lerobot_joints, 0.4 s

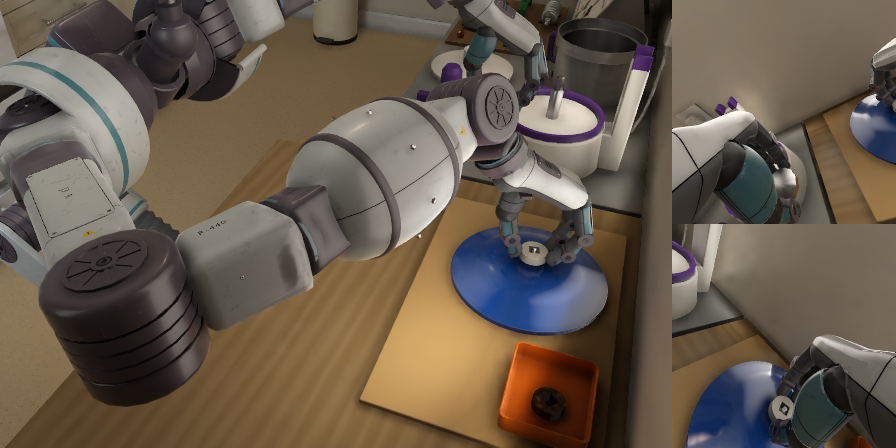R joints -37 138 87 110 72 -69 54, 781 -54 69, 1 0 -100, 95 32 1, 29, tips 21 32 153, 30 83 154, 5 81 154. L joints 151 56 -87 126 76 -93 78, 670 188 155, 0 0 -100, -98 -18 0, 39, tips 22 -27 153, 29 -86 155, 6 -87 154. Torso joints 228. Base. Camera 786 -791 676, -29 71 -64, 93 38 -1
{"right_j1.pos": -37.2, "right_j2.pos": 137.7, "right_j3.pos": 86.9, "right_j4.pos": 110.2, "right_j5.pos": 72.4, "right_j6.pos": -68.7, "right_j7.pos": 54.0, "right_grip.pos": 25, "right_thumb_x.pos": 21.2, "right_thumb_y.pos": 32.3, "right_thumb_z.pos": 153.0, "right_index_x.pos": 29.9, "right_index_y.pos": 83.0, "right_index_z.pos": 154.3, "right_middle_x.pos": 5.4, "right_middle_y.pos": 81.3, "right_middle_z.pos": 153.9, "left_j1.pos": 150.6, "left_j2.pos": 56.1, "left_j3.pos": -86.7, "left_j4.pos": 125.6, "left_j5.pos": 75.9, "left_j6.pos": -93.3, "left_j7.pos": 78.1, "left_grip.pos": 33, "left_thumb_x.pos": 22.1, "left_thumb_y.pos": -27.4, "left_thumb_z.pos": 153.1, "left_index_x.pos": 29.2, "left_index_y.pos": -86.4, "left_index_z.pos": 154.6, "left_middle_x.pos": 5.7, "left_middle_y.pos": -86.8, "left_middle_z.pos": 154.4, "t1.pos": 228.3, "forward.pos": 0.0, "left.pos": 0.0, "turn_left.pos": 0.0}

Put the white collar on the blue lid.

{"right_j1.pos": -37.6, "right_j2.pos": 137.6, "right_j3.pos": 86.4, "right_j4.pos": 110.3, "right_j5.pos": 71.9, "right_j6.pos": -68.2, "right_j7.pos": 54.3, "right_grip.pos": 12, "right_thumb_x.pos": 22.1, "right_thumb_y.pos": 46.7, "right_thumb_z.pos": 149.7, "right_index_x.pos": 29.6, "right_index_y.pos": 74.0, "right_index_z.pos": 152.0, "right_middle_x.pos": 5.8, "right_middle_y.pos": 77.1, "right_middle_z.pos": 152.5, "left_j1.pos": 150.5, "left_j2.pos": 56.1, "left_j3.pos": -86.8, "left_j4.pos": 125.4, "left_j5.pos": 75.8, "left_j6.pos": -93.3, "left_j7.pos": 78.0, "left_grip.pos": 20, "left_thumb_x.pos": 23.2, "left_thumb_y.pos": -54.4, "left_thumb_z.pos": 146.1, "left_index_x.pos": 28.4, "left_index_y.pos": -70.2, "left_index_z.pos": 150.6, "left_middle_x.pos": 6.5, "left_middle_y.pos": -76.9, "left_middle_z.pos": 150.6, "t1.pos": 228.2, "forward.pos": 0.0, "left.pos": -0.2, "turn_left.pos": 0.0}
